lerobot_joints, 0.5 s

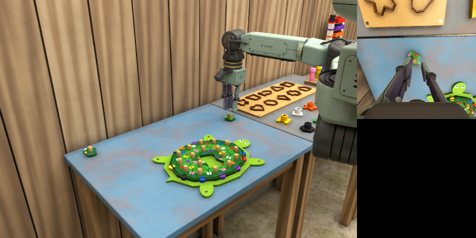R joints 68 99 -89 81 -81 92 -76, 749 -269 61, 0 1 -100, -100 2 0, 23. Torso joints 573. Base. Camera 28 551 497, 72 -56 -41, -63 -78 -3
{"j1.pos": 68.1, "j2.pos": 98.8, "j3.pos": -89.1, "j4.pos": 80.8, "j5.pos": -81.1, "j6.pos": 92.3, "j7.pos": -76.0, "grip.pos": 19, "t1.pos": 572.9, "forward.pos": 0.0, "left.pos": 0.0, "turn_left.pos": 0.0}

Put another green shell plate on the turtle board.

{"j1.pos": 67.5, "j2.pos": 98.3, "j3.pos": -89.8, "j4.pos": 80.0, "j5.pos": -81.9, "j6.pos": 91.7, "j7.pos": -76.7, "grip.pos": 19, "t1.pos": 572.9, "forward.pos": -0.2, "left.pos": -0.1, "turn_left.pos": 0.0}
